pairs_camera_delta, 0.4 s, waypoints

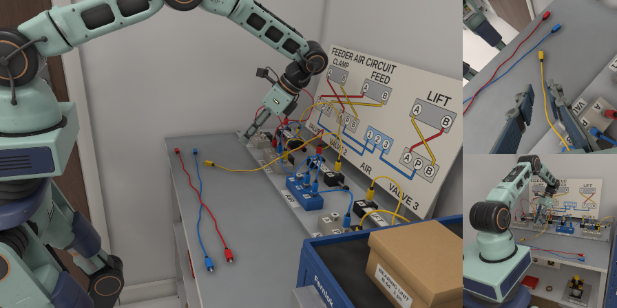R 45 -51 1005, -55 67 51, 32 -39 86, 25. Base. Camera 504, 2 -90 -43

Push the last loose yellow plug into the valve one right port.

position x=-55 y=+49 z=+47 rotation rx=+7.0 ry=+0.5 rz=+18.6 | base forward=+0 left=+0 turn_left=+0.0
